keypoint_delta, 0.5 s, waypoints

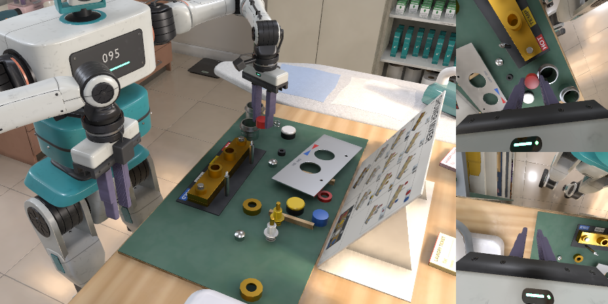R -208 590 658, 0 100 0, 44 0 90, 26. L 102 676 1122, 1 100 0, -67 1 75, 37. Base. Camera 762, 0 57 82, 100 0 0

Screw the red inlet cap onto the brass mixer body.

R500500500500500500500500500 L440507453494499479502500521 B500500500
